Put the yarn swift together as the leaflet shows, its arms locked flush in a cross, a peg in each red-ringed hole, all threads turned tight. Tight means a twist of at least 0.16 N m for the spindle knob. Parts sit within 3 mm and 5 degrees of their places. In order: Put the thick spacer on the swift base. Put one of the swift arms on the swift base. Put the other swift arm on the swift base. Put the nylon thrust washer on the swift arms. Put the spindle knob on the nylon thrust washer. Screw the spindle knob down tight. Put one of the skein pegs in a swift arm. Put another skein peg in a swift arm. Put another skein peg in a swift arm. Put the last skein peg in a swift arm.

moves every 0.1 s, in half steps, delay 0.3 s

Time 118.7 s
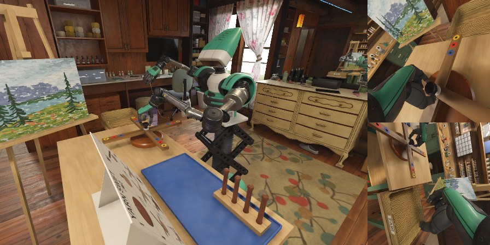C523 R435564602454587519462499408053t515513624i521580626m504581625r488581622l473583609e524550669 L446604495500600499600500491020t514477624i515429625m507455569r490459562l478459556e536578442

Lt495485498i506514497
Lt496484499i505515498
Lt498484499i502515498
Lt500485499i500514497
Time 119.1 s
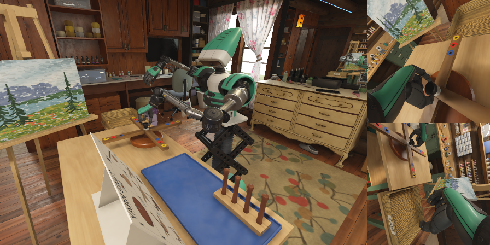C523 R435564602454587519462499408053t515513624i521580626m504581625r488581622l473583609e524550669 L446604495500600499600500492017t506475624i523431625m507455569r490459562l478459556e536578443

Lt496498500i503503500
Lt495501500i504500500
Lt497503500i503498500
Lt502506500i497495499
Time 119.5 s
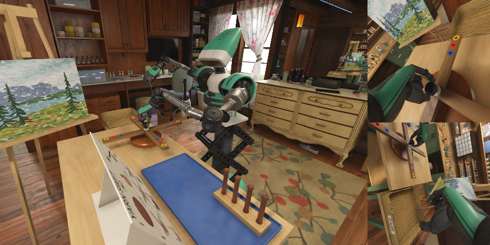C523 R435564602454587519462499408053t515513624i521580626m504581625r488581622l473583609e524550669 L446604495500600499600500492008t497469624i532436626m507455569r490459562l478459556e536578443

Lt511509500i490491499
Lt517509500i483491500
Lt517507499i484494500
Lt511500499i490501500
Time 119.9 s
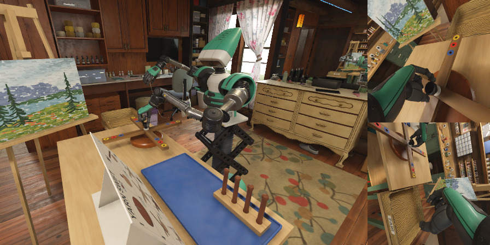C523 R435564602454587519462499408053t515513624i521580626m504581625r488581622l473583609e524550669 L446604495500600499600500492014t496473625i533433625m507455569r490459562l478459556e536578443

Lt505493499i496508499
Lt502488498i500513498
Lt498488498i501512498
Li502511498
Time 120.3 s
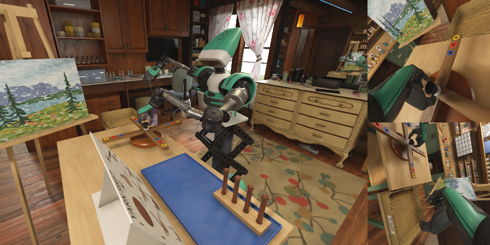C523 R435564602454587519462499408053t515513624i521580626m504581625r488581622l473583609e524550669 L446604495500600499600500491023t514479624i515427625m507455569r490459562l478459556e536578442

Lt497489498i504511498
Lt495488499i505512498
Lt494487499i506513498
Lt494486498i506514497
